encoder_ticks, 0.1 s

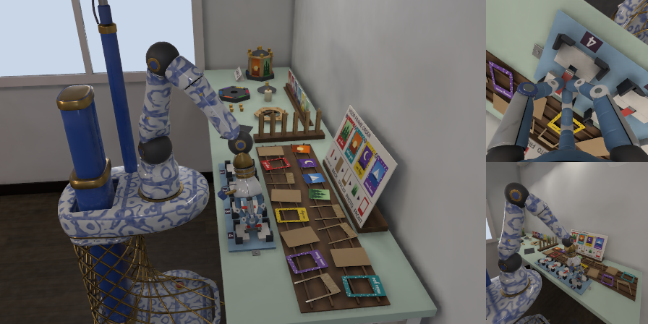R joints 60 11 28 131 -35 29 -94, 347 -241 48, 11 -30 -95, 2 95 -30, 3, tips 0 -13 146, 5 4 145, -8 5 144. Torso joints 484. Base. Camera 208 -1267 895, 9 85 -52, 99 -11 0
2733,2177,2369,3541,1651,2379,983,3,0,-13,146,5,4,145,-8,5,144,484,0,0,2048

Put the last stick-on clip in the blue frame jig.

2713,2171,2349,3574,1576,2329,1057,0,0,-9,144,1,1,143,-5,3,143,484,0,0,2048
